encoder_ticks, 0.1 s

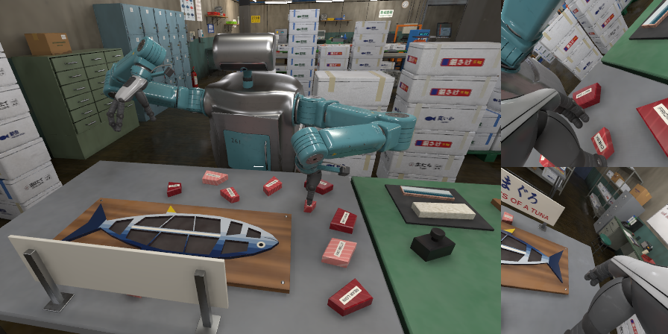R joints 128 55 -67 126 86 -115 85, 460 -253 239, 0 0 -100, 94 -35 0, 96, tips 15 -12 123, 21 106 124, 4 106 125. L joints 112 59 -92 108 126 -112 -119, 398 300 61, 0 -1 -100, 100 9 0, 56, tips 15 -12 124, 21 -82 125, 4 -83 125. Torso joints 152. Base. Camera 1042 372 492, -81 -33 -48, -37 93 -2
3504,2679,1282,3486,3027,740,3010,96,15,-12,123,21,106,124,4,106,125,3321,2724,1003,3277,3476,771,691,56,15,-12,124,21,-82,125,4,-83,125,152,0,0,2048

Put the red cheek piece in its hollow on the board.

3506,2678,1284,3484,3028,738,3009,96,15,-12,123,21,106,124,4,106,125,3318,2727,996,3283,3467,776,683,56,15,-12,124,21,-82,125,4,-82,126,151,0,0,2048
